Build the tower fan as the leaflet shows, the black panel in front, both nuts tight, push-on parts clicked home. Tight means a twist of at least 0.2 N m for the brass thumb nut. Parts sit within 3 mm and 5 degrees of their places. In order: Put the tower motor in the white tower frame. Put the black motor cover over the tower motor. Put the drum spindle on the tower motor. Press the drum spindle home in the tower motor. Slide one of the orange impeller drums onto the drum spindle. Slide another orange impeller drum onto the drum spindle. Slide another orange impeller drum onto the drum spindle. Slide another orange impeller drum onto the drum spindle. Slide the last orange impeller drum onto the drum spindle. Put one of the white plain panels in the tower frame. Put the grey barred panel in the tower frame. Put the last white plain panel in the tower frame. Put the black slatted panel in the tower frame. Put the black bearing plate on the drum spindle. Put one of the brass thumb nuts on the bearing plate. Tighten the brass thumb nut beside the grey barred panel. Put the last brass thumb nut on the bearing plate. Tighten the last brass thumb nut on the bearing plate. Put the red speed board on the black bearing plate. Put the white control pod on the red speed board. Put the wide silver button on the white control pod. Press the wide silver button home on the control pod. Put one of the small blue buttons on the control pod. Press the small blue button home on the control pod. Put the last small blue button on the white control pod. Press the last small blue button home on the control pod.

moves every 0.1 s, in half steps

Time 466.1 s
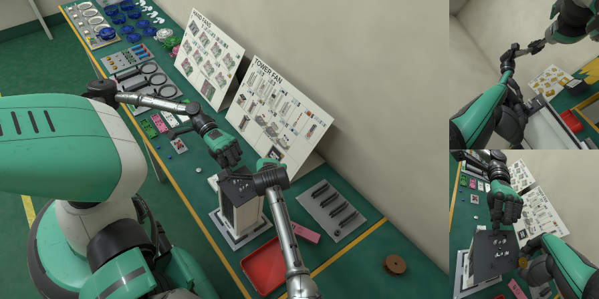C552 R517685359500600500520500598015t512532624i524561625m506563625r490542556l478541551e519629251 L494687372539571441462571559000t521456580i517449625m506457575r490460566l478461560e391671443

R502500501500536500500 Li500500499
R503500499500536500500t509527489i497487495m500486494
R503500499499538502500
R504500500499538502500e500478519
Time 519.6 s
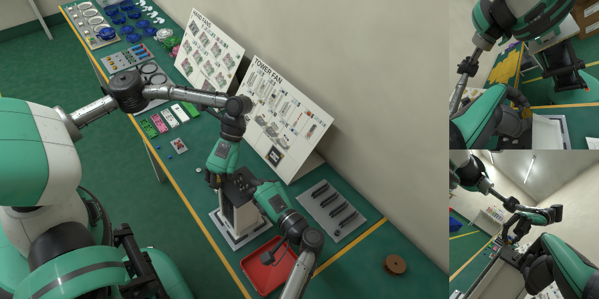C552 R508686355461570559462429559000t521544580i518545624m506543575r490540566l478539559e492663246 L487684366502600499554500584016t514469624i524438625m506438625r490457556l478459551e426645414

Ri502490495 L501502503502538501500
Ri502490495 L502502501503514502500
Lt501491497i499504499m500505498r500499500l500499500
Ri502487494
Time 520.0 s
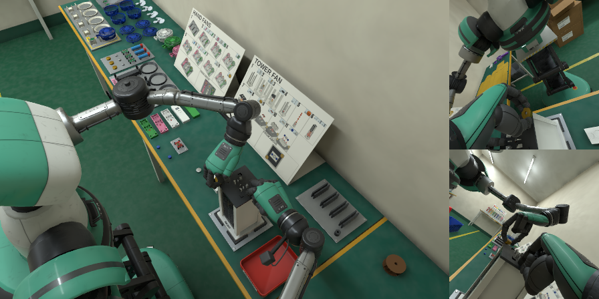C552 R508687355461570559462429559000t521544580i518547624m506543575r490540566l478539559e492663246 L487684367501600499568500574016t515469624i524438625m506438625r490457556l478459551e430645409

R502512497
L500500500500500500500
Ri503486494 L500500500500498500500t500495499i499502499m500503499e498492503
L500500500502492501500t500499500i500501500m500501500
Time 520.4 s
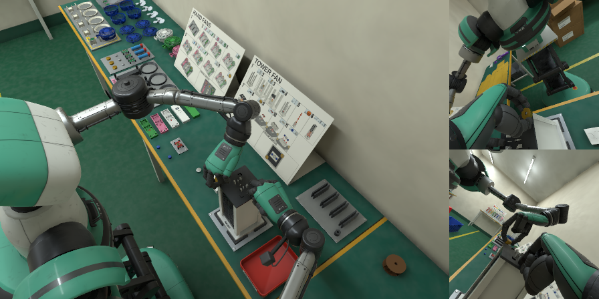C552 R508687355461570559462429559000t521544580i517546624m506543575r490540566l478539559e492663246 L487684366501600500567500575018t515470624i524437625m506438625r490457556l478458551e429644409

Ri503488494 L500498500502480501500t500501500i500499500m500499500
L500498500501462503500t500501500i500498500m500498500
Ri502489495 L499498497499438502500t501501500i500497500m500497500
L499498497500414500500t501502500i500497500m500497500e442498572
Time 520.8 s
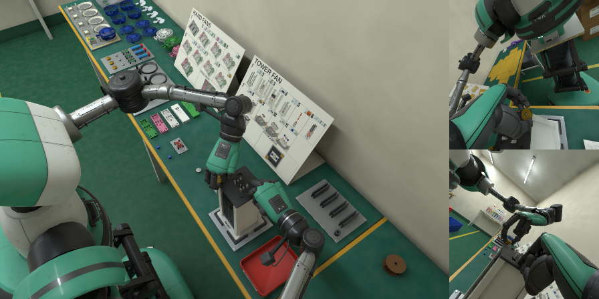C552 R508686355461570560462429559000t521543580i518545624m506543575r490540566l478539559e492663246 L486684366499600501536500593023t514473625i524435625m506435625r490457556l478458551e425645416

L499496494498400499500t501502499i500497500m500497500
R501512498i501490495 L499496494498394499500m500497500e424480570
Ri500490495 L502498494498392499500t500501500r500500503l500500502
R502510497i501492496 L503498495498392499500i500499500
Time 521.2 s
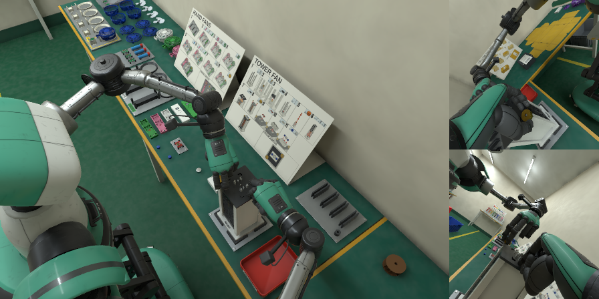C552 R508686355461570560462429559000t521543581i519545623m506543575r490540566l478539559e492663246 L486684365499600501460499592028t515475624i524432625m506432626r490457557l477458552e410641430

Ri502489495 L504498498499396497500r500502505l501502504e444436524
R501512498i500491496 L506498502499404497500r500501503l501501503e456418505
Ri500491496 L507498504498410496500l501503504
Ri500492496 L507498504499412497500r500502503l501502503e487422475
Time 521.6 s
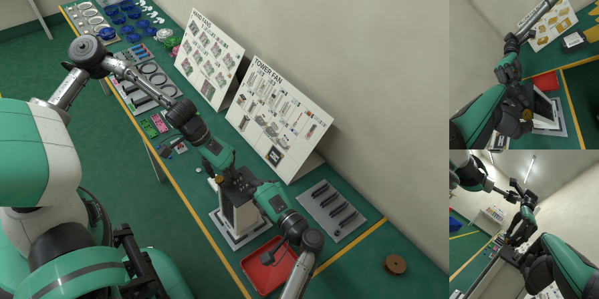C552 R508687355461570559462429559000t521544580i517547624m506543575r490540566l478539559e492663246 L487683366500600500410500543028t515475624i524432625m506432626r490458561l478461557e401626431

L508498503498412499500r500502504l501501503e505428463
L506498502500406500500
R502512497i502490496 L503500499500398500500r500500502
Ri501491496 L501500498501394498500l500500501e548454426
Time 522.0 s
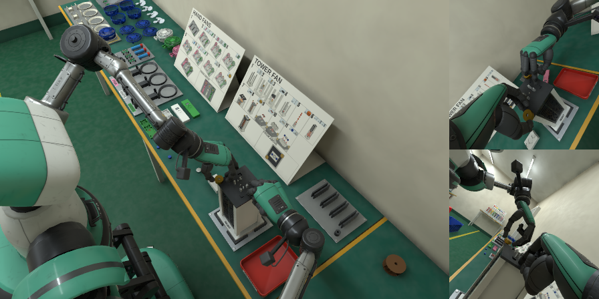C552 R508687354461570559462429559000t521544580i517548624m506543575r490540566l478539559e492663246 L487683366500600498404499474028t515475624i524432625m506432626r490460565l479461559e405613422

Ri501490496 L498502496503394499500
L498502496502394501500e559476412
R502510501 L498502496500394500500
Ri501490496 L498504499502404501500
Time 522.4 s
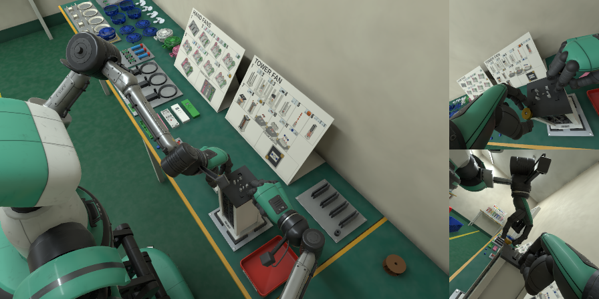C552 R508687354461570559462429559000t521544580i517548624m506543575r490540566l478539559e492663246 L486684366501600499450500413028t515475624i524432625m506432626r490460566l478461560e417608405

R502512501 L502504501501422503500e542508439
Ri501491496 L503504502501448503500
L503502499502478501500
hold
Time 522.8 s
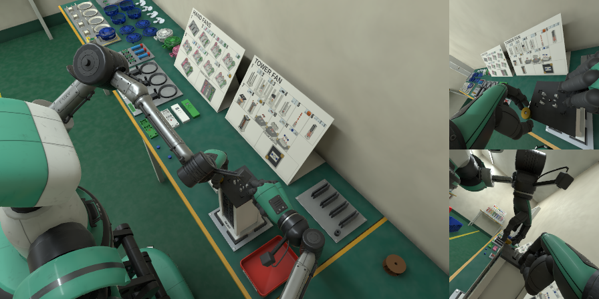C552 R508687354461570559462429559000t521544580i517548624m506543575r490540566l478539559e492663246 L487684366501600500479500402028t515475624i524432625m506432626r490460566l478461560e423609397

hold
L502500501
hold
Ri501490495
Ri502489495 L503500502
Ri501490496
hold
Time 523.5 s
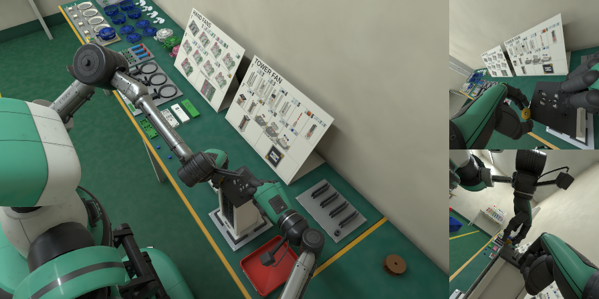C552 R508687355461570559462429559000t521544580i517548624m506543575r490540566l478539559e492663246 L487684366500600500479500402028t515475624i524432625m506432626r490460566l478461560e423609397

Ri502489495
Ri503487494
Lt500497500i500503500m500504500
Ri502489495 L503502499499506502500t500495500i500505500m500505500
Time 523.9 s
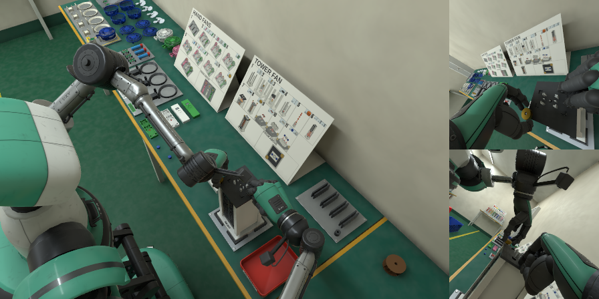C552 R508687355461570559462429559000t521544580i517547624m506543575r490540566l478539559e492663246 L487684366500600500479500402025t515473624i524433625m506434626r490460566l478461560e423609397

Ri502489495 L504500498499514502500m500505500
L502500497500528500500t500496500i500505500m500506500
L501498498500546500500t500496500i500505500m500501499
L500498500500568500500t500501500i500503500
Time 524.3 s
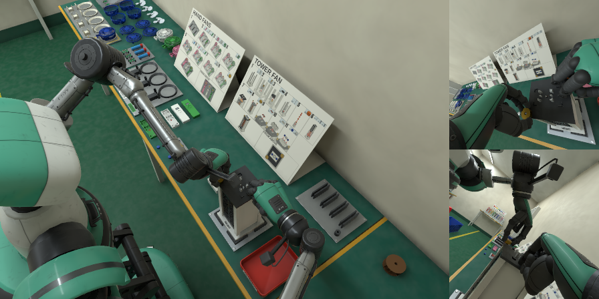C552 R508687355461570560462429559000t521544580i517547624m506543575r490540566l478539559e492663246 L487684366500600500453500412018t515470625i524438626m506436626r490460566l478461560e420609401

L502498501500586500500t500495498i499502499m500505498e454496563
L502498501502594501500t500490497i499504498m500507498r500500497l501500498
L503498502502596501500t501485495i499506497m500509497e448514573
L505498503500596500500i499506498r500500497l501499497
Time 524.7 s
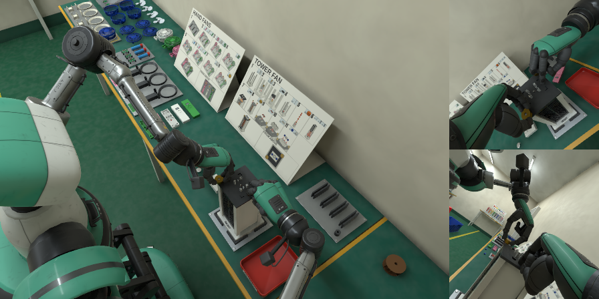C552 R508687355461570560462429559000t521544580i517547624m506543575r490540566l478539559e492663246 L487684366499600501407499463016t516470624i524440625m506438625r490460563l479461558e410610415

L506496506498596499500t500485496i499504499r500500497e451536568
L508496505500594500500t499485496m500506498l501500498e459542559
L508496505500592500500t498485496r500500497l500500498e474550548
L509498504498588499500e487558539
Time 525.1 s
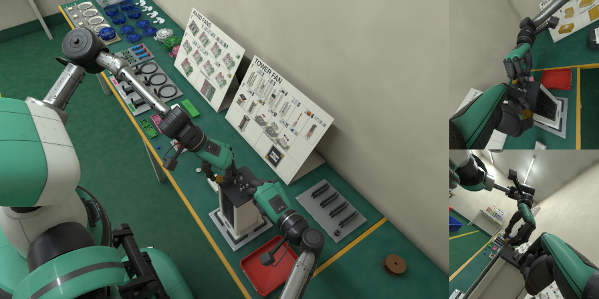C552 R508687355461570560462429559000t521544580i517547624m506543575r490540566l478539559e492663246 L487684366499600501405499531017t517471625i524440625m506439625r490460560l479460555e402618427

L506498502498588499500r500499497l500500498e501582536
L504498500498590499500
L503500499499594502500t497485495r500499498l500499498
L503500499499596502500
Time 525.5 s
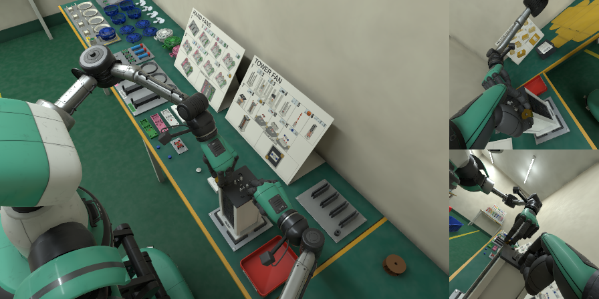C552 R508687355461570560461429559000t521544580i517546624m506543575r490540566l478539559e492664246 L486684366500600502445499584016t517470624i524439625m506438626r490459557l478460552e405635432

L501500498499596502500
L503500499499596502500t496486496r500499499l500499499e559536460
L503500499498598503500
L503502499498598503500
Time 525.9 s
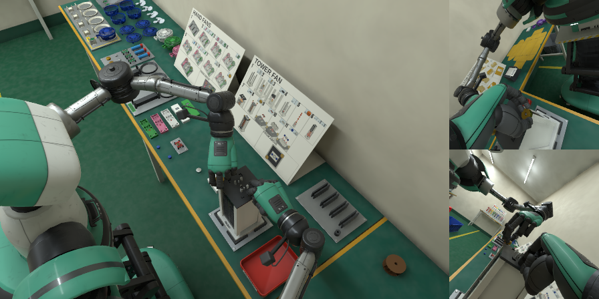C552 R508686355461570560462429559000t521544580i518546624m506543575r490540566l478539559e492663246 L486684366501600500514500599017t516470624i524439625m506437626r490458556l478459551e417644425

Ri502490495 L503502502501596503500m500507497r499499499e567494426
L503502502502584501500
R501512498 L506504502502566501500
Ri502491496 L506504502501540503500
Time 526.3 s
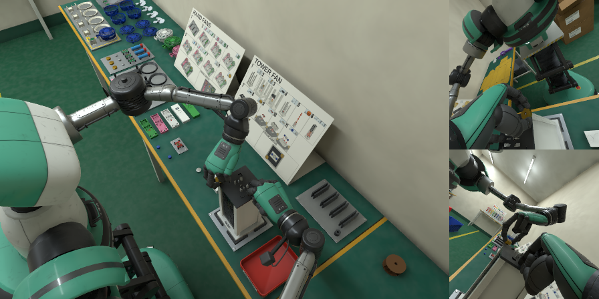C552 R508687355461570560462429559000t521544580i518546624m506543575r490540566l478539559e492663246 L487684367501600500564499577016t515469624i524439625m506437626r489457556l478458551e428643412

Ri501491496 L504504500501516503500
hold
hold
Ri502490496 L504504498501494503500t498489497
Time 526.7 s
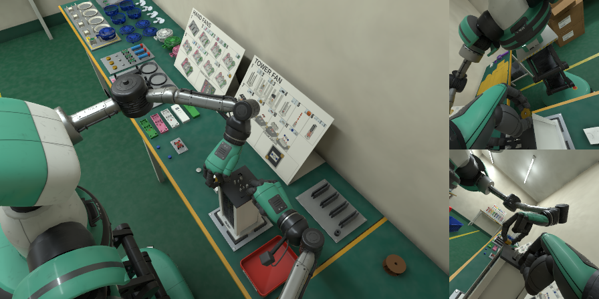C552 R508687355461570559462429559000t521544580i517547624m506543575r490540566l478539559e492663246 L486684367501600500566500575016t515469624i524438625m507436626r489457556l478458551e429644410

L503504495502486504500t499495499i500502500m500503499
Ri502489495 L503502495502468504500t500501500i500499500m500499500e484496521
Ri502488494 L500502496502448501500
L499500494500424500500t500501500i500498500m500498500e452496564
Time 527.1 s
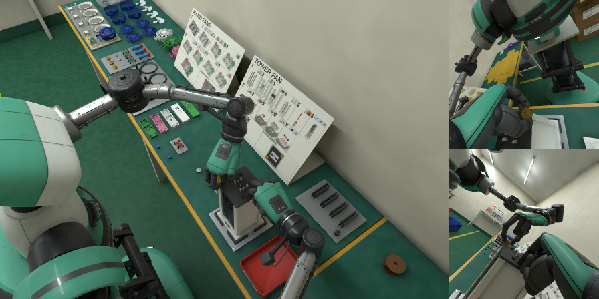C552 R508687355461570560462429559000t521544580i518547624m506543575r490540566l478539559e492663246 L487684366500600501542499591020t515472625i524437625m507435626r489457556l478458551e426643414

Ri502489495 L499498494497404501500t500501500i500497500m500497500
Ri501489495 L499496494497396501500t500502500i500496500m500496500e428484570
L499496494498394499500t501502499m500497500
L499498494498394499500e430456545
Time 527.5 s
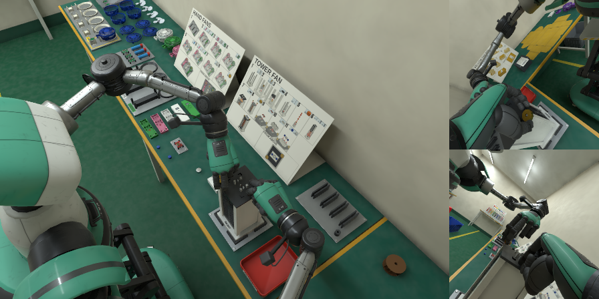C552 R508687355461570559462429559000t521544580i517547624m506543575r490540566l478539559e492663246 L486684365499600501467499594028t515475624i524433625m507431626r489457556l478458551e412640429

L502500497498394499500
L504498500498400499500e452422507
L505500503498408499500t500499500e468410487
L508500505498412499500r500501502l500500501
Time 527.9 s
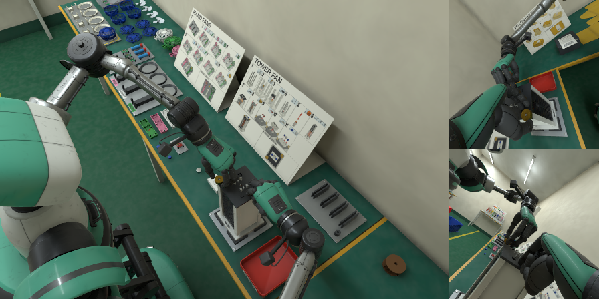C552 R508687355461570559462429559000t521544580i517547624m506543575r490540566l478539559e492663246 L487684365499600499413500549028t515475624i524433625m507431626r489457556l478458551e402624431

L509498504498414499500i500499500r500501504
L508500503500412500500l501502505e511430450
R503512499 L504498500500404500500e523436439
L501498498501396498500r500500502
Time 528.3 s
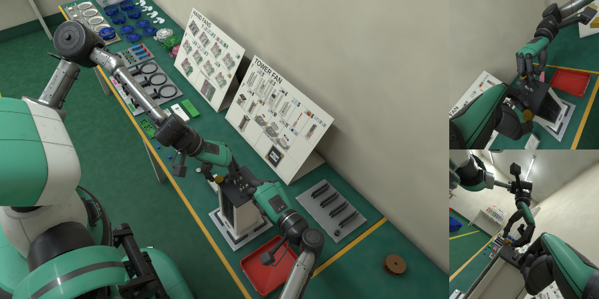C552 R508687355461570559462429559000t521544580i517547624m506543575r490540566l478539559e492663246 L487684366500600497401499483029t515475624i524432625m507431626r490458560l478460556e403610421

L499500497503394499500r500500502l500500502e548456414
L499502497502394501500r500500502
L499504497502392501500r500500502l500500502e557484408
L499504497502396501500m500501499r500500502
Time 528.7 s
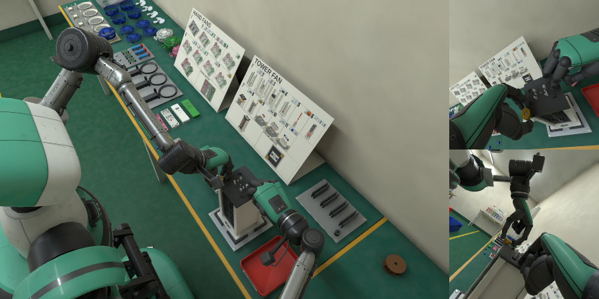C552 R508687355461570559462429559000t521544580i517547624m506543575r490540566l478539559e492663246 L487684366502600499442500418028t515475624i524432625m507431626r490458563l478460558e414603403

L501502498502412501500r500500502
L502504501501434503500r500500502l501500501e542530468
L502502501501464503500
L502502501r500501501
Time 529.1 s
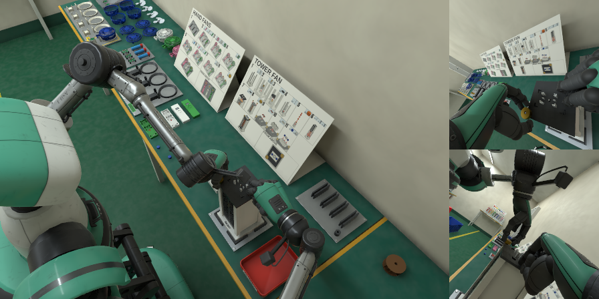C552 R508687355461570559462429559000t521544580i517547624m506543575r490540566l478539559e492663246 L487684366501600500479500402028t515475624i524432625m507432625r490459565l479461559e422607395

R501512498
Lr500501501
Lt500498500i500503500m500503500
L503500502501506503500t500496500i500505500m500504500
L503498502501514503500m500504500
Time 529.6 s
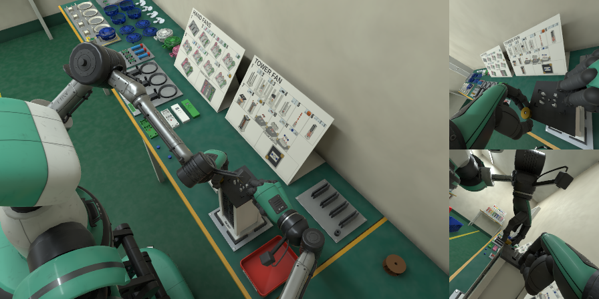C552 R508687355461570559462429559000t521544580i517547624m506543575r490540566l478539559e492663246 L487684366500600500477500403024t515473624i524435625m507434625r490460566l479461559e422607395

L503498499501528503500t500497500i500505500m500499500
L501498498500546500500t500497500i500505500
L501498498500568500500t500497500i500505500
L500498500500586500500t500499500i499500500e455496566
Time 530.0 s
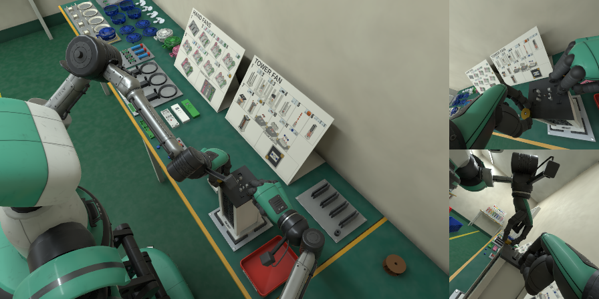C552 R508687355461570560462429559000t521544580i517547624m506543575r490540566l478539559e492663246 L487684366500600500446500416019t515470624i525439626m507433625r490460566l479461559e418606402

L501500503500594500500t500496499i499503499m500503499
L501500506500596500500t500491498i498506498m499505499r500500497l500500498e447518578
L503500507502596501500t499487496i499508497m499507498
L507498507500596500500i499506498m500505498r500500497l501500497e453536570
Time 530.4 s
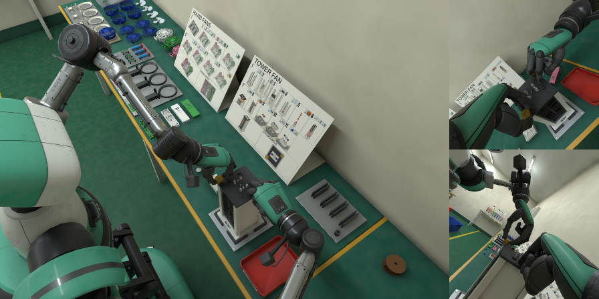C552 R508687354461570560462429559000t521544580i517548624m506543575r490540566l478539559e492663246 L487684366499600501404499471016t517469624i523441625m506436625r490460564l478460558e407610418

Ri502489495 L509498508500594500500t498486495i499506498m500505498r500500497e461542561
L509498508501592498500t497486496i499504499l501499498e473552554
L508500505500590500500r500500497l500500498
L507500504498588499500t496486496m500503499l500500498
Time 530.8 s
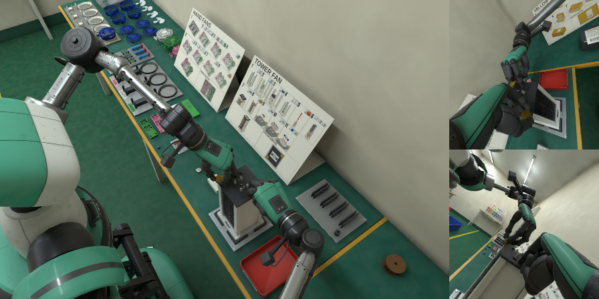C552 R508687355461570560462429559000t521544580i517547624m506543575r490540566l478539559e492663246 L487683365499600501408499539015t518470624i523442625m506437624r490460561l479460555e402620429

L505502503498588499500t495486496r500499497l500500498
L503502502499590502500l500499498
L504502500499594502500
L506502499497596501500t495486495r500499498l500499498
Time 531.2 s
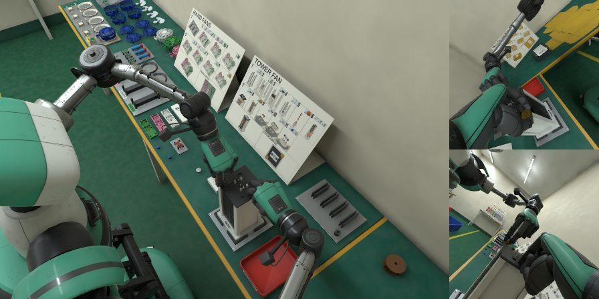C552 R508687355461570560461429559000t521544580i517547624m506543575r490540566l478539559e492663246 L486683366500600501452499588015t517470624i523442625m506437624r490459558l478459552e407636431

L504502500497596501500e559542464
L506504502499596502500
L506504502501598503500t495486496m500505499r500498499
L506504502501596503500e572508425
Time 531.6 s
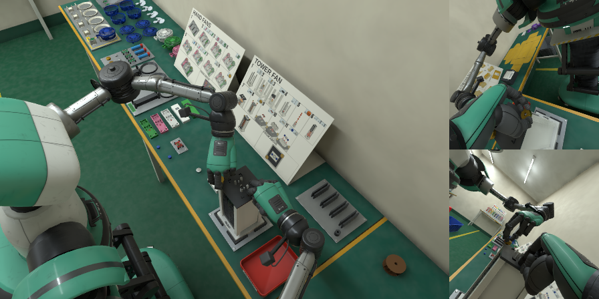C552 R508686355461570560462429559000t521544580i518546623m506543575r490540566l478539559e492663246 L486683366501600500521499598015t516468624i524442625m506435625r490458556l478459551e420643422

L507506500499586502500
R503512499 L509508501500570500500
R502512501 L507508500502544501500
hold
